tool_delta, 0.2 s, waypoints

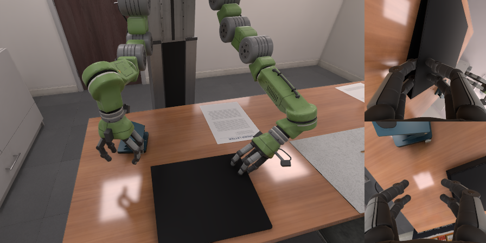R -187 463 439, 0 100 1, 99 0 -15, 66, tips 18 -41 147, 18 41 147, -18 41 146, -18 -41 146. L 187 532 443, -69 69 -21, -58 -71 -41, 0, tips 19 7 145, 18 -8 147, -18 -9 146, -18 11 146. Camera 571, 0 60 80, 100 1 0

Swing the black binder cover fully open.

R477481500501499474499t500501500i500500500m500500501r500500500 L504496496504496505500t500489494i500523487m500522488r500475488
